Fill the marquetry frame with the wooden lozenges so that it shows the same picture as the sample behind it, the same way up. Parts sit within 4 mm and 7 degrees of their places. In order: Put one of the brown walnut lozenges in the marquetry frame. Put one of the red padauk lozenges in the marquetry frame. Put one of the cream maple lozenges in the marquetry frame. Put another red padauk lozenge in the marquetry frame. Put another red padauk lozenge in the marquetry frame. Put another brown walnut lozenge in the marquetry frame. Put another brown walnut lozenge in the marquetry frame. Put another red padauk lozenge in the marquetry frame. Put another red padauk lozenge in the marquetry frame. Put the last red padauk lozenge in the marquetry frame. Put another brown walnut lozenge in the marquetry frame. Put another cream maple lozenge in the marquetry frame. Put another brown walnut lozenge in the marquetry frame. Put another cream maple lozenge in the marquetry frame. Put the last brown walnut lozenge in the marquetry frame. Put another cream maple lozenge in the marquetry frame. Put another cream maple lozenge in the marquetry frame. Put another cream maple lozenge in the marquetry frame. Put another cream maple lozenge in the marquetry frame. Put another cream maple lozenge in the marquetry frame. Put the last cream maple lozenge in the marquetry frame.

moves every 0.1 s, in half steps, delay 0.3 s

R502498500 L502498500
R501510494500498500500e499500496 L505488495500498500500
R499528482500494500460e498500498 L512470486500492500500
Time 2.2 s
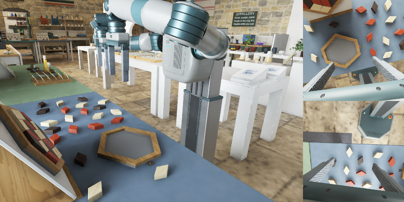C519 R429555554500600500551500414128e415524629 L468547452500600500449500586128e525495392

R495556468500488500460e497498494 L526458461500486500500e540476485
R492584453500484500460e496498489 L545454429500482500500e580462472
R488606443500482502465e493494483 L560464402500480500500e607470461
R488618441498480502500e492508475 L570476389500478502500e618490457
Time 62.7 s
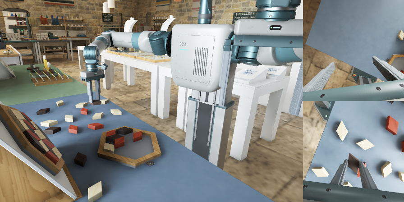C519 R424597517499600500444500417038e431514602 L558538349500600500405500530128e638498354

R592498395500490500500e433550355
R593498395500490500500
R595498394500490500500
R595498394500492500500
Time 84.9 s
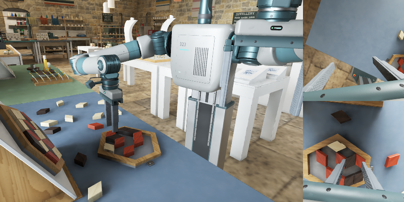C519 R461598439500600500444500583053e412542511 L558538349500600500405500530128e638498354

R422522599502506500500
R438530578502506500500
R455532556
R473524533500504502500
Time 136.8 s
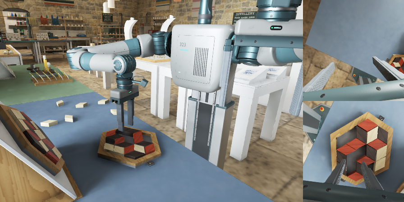C519 R474598444500600499448500415053e412533502 L558538349500600500405500530128e638498354

R396498591500520500500
R396498591500522500500
R396500591500522500500
R396500591500522500500
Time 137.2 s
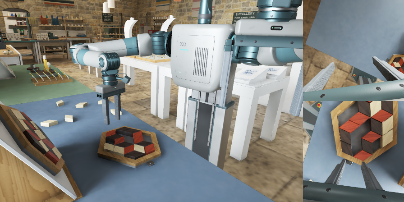C519 R457598458500600500438500421053e407530527 L558538349500600500405500530128e638498354

R398500589500520502500
R398500589500520502500
R396502589500520502500
R398506589500522500500
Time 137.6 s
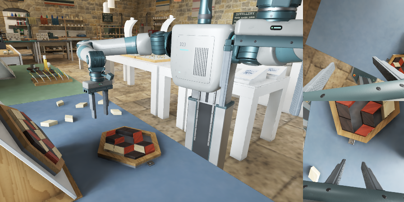C519 R441598471500600500430500428053e408527552 L558538349500600500405500530128e638498354

R403512586500522500500
R412520578500520502500
R429528561500518502500
R449532545502514502500
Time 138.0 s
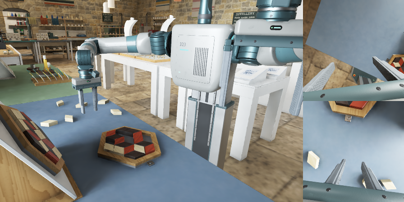C519 R422599487500600500421500438053e414524572 L558538349500600500405500530128e638498354

R472524527
R488512512500504502500
hold
hold
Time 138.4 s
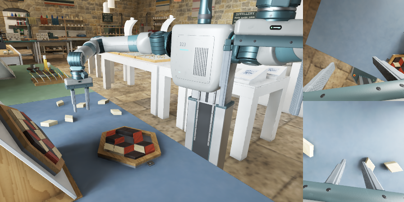C519 R409603498501600500415500447053e418523582 L558538349500600500405500530128e638498354

hold
hold
hold
R502498500
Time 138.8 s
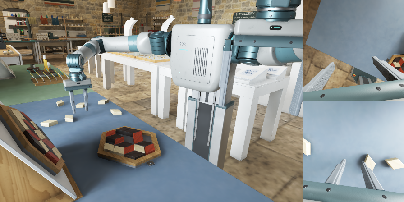C519 R407605499500600500414500448053e419523583 L558538349500600500405500530128e638498354

R504498499
hold
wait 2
R500482500
R495468497500502500500
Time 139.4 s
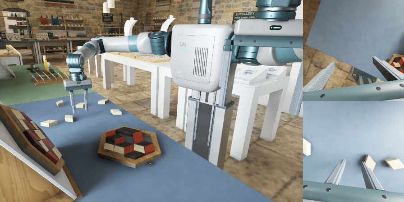C519 R408605499500600500414500448053e419523582 L558538349500600500405500530128e638498354

R471458485500508500500e488486480
R449464472500516500500e482490465
R433486465500522500500e478500453
R433512465500524500500
R449530472500522500500
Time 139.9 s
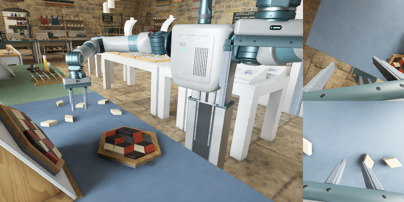C519 R406601498500600500414500450053e418522582 L558538349500600500405500530128e638498354

R466536481500518500500
R485526493500512502500
hold
hold
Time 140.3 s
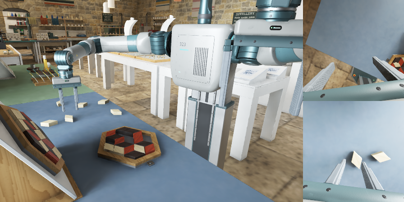C519 R397601493500600500409501459053e415523575 L558538349500600500405500530128e638498354

hold
R500498500
hold
R502508502
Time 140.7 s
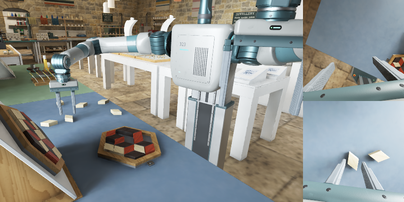C519 R394605491500600500406500466053e414524573 L558538349500600500405500530128e638498354

R505524503498502500500
R505532503
R505526503
R502514502500502500500
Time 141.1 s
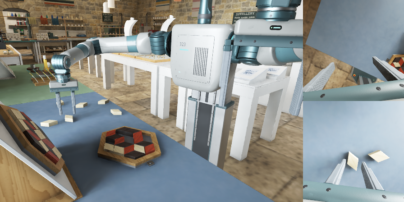C519 R393605491500600500406500466053e414524573 L558538349500600500405500530128e638498354

hold
hold
hold
R502498502500500500482
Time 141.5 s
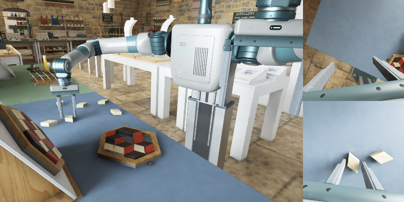C519 R394610492500600500406500467053e414525573 L558538349500600500405500530128e638498354

hold
hold
hold
R502486500
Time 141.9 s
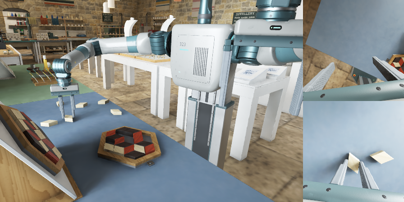C519 R394610492500600500406500467038e414525573 L558538349500600500405500530128e638498354

R504464499
R522442488
R554428470500504500500
R587434451500508500500
R609452437500510500500
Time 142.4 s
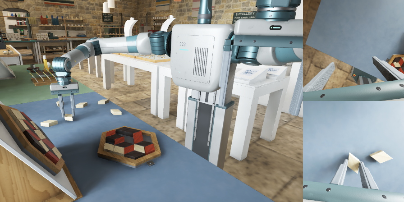C519 R394607491500600500406500467038e414525573 L558538349500600500405500530128e638498354

R622472428500510500500e476500433
R627486425500510500500e475508415
R629494425500510500500e475510403
R631498425500510498500
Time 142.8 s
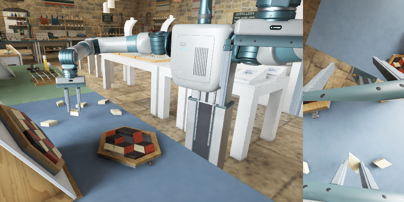C519 R408598483500600500404500471038e413524570 L558538349500600500405500530128e638498354

R631500427500508498500
R630498427500508498500
R629498425500510498500
R629502425500510498500
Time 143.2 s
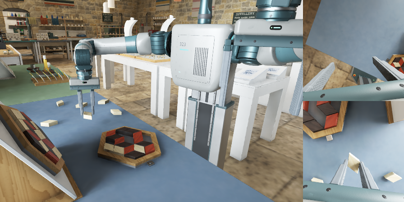C519 R429597471499600500403499477038e409525556 L558538349500600500405500530128e638498354

R626506428500510498500e506524355
R620510433500510500500e512524358
R604516442500508500500e517524375
R581522454500508500500
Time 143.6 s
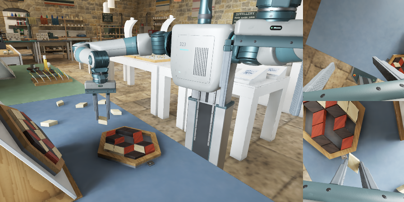C519 R450597458500600500402500482038e407529535 L558538349500600500405500530128e638498354

R554522470
R530514487
R512506498498502498500
R504500501
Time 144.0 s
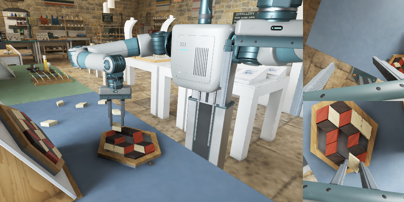C519 R466600448499600501401499487038e409533513 L558538348500600500405500530128e638498354

hold
hold
hold
hold
